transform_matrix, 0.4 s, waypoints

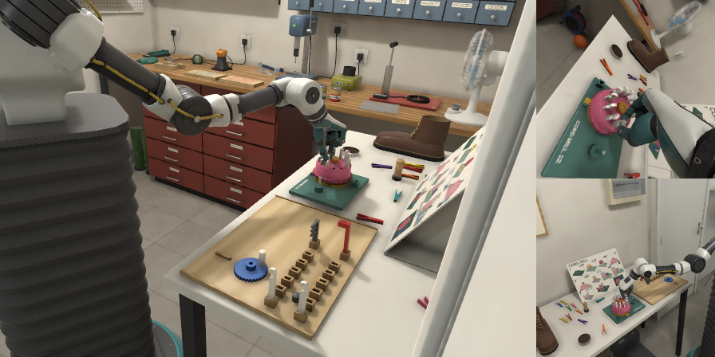R 682 -170 109, 6 -23 -97, 96 29 -1, 2, tips 15 35 124, 16 57 125, 7 45 62, -10 43 56, -22 42 51. Base. Camera -8 -953 535, 47 76 -45, 86 -51 5
matrix: -0.284 0.957 0.065 0.682 0.928 0.291 -0.234 -0.170 -0.243 -0.006 -0.970 0.109; gripper: 0.002; thumb: 0.015 0.035 0.124; index: 0.016 0.057 0.125; middle: 0.007 0.045 0.062; ring: -0.010 0.043 0.056; little: -0.022 0.042 0.051
base: 0.000 0.000 0.000

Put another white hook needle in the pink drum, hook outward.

matrix: 0.079 0.996 -0.026 0.680 0.966 -0.083 -0.245 -0.153 -0.246 -0.006 -0.969 0.107; gripper: 0.000; thumb: 0.016 0.047 0.120; index: 0.018 0.045 0.121; middle: 0.007 0.044 0.063; ring: -0.011 0.043 0.056
